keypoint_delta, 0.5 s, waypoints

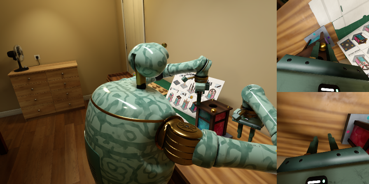R 450 518 643, 1 100 -1, -65 2 76, 33. L 306 437 860, -1 100 2, 33 -1 94, 23. Base. Camera 660, -2 39 92, 100 6 0

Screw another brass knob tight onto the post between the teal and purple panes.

R500500500 L501501501513500477486499523 B500500500
